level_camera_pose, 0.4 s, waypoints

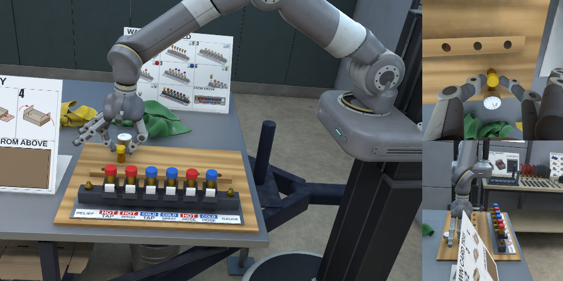R -198 643 1047, -7 100 0, -100 -7 3, 25, tips 0 -25 176, 30 121 161, 0 23 178, -30 125 157. Camera 707, 5 49 87, 99 -10 0
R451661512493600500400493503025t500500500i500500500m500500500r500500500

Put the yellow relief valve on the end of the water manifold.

R451660512494600500400494502008t500509497i500494505m500485495r500491507
